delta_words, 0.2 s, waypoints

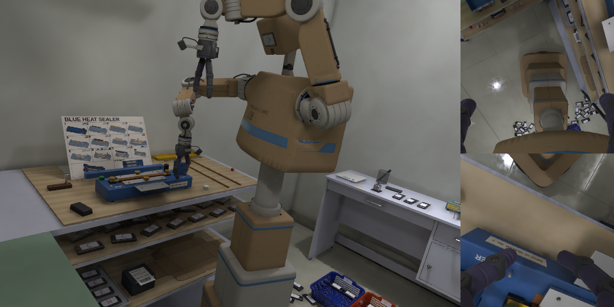R -152 493 1381, 1 100 1, -40 1 -92, 42, tips 0 -30 146, 0 29 147. L -76 78 1002, 1 100 0, -37 0 93, 126, tips 0 75 146, 0 -74 147. Base. Camera 600, 4 25 97, 99 -15 0

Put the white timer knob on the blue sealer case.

R right 9 up 2 away 7 tipleft 1 open 1t500499500i500500500 L right 13 up 5 away 9 tipleft 1 B458491460
